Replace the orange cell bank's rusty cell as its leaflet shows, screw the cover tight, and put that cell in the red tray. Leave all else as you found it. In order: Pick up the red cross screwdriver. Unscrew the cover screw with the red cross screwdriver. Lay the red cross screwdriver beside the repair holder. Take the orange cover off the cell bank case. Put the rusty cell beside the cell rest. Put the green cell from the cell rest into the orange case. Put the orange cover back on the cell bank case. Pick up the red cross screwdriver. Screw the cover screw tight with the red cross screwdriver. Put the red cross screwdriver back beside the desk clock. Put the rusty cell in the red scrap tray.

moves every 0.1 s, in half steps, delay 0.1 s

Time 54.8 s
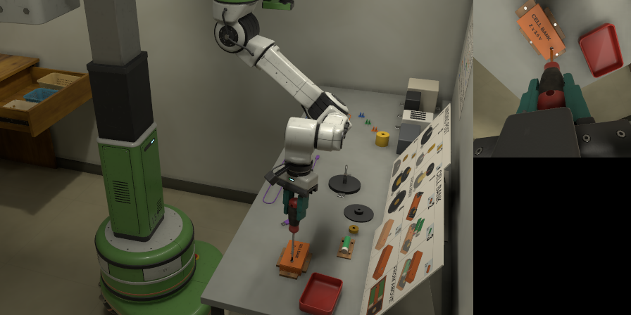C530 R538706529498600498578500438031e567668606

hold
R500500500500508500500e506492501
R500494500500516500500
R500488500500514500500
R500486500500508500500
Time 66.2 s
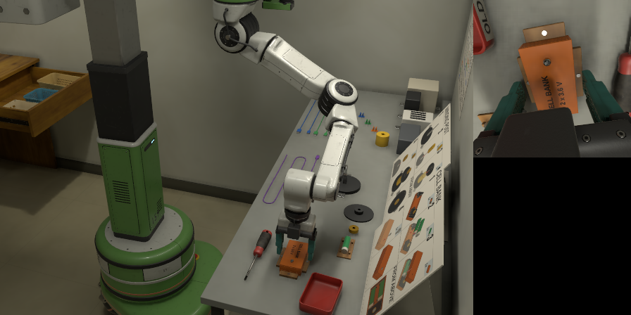C530 R541747538500600500405500532078e574659607

R500512500
hold
hold
R500500500500500500460
R500500500500500500460
R498500500500500500460
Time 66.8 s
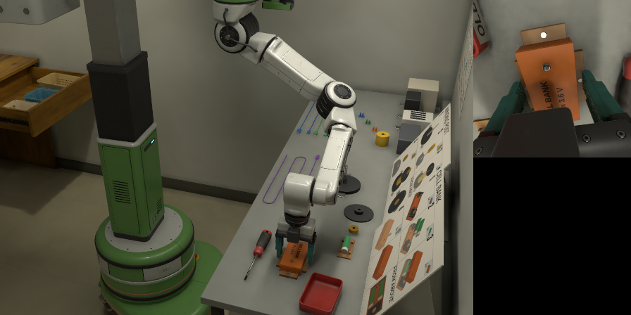C530 R541749538500600500405500532073e574660607

R498498500500500500460
R500498500500500500460
R500498500500500500490
R500500500500500500490
R500500500500500500490
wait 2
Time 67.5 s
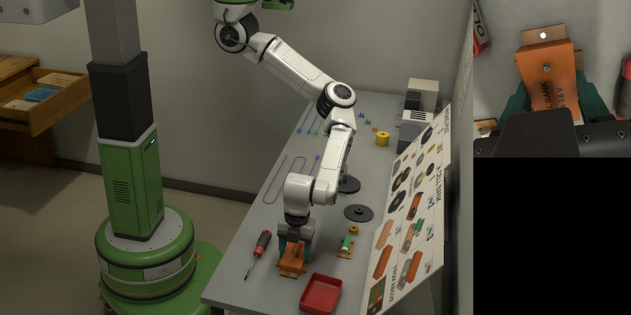C530 R541749537500600500405500532059e574660607

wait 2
R500482502
R503464506
R515446524
R527442546e542464547
R541460572e546470570
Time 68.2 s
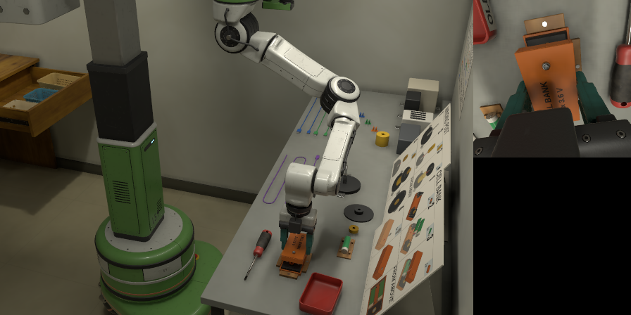C530 R543739542500600500405500532059e579655612

R550484588e544478587
R555498593e537486597
R552502590e529488594
R546516579e518496582
R537532566e509504566
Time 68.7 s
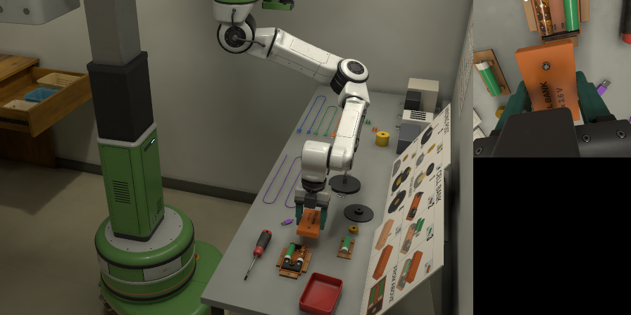C530 R556739565500600500405500532059e588651636

R525544542
R514548522
R506542509
R500532502
R500522500
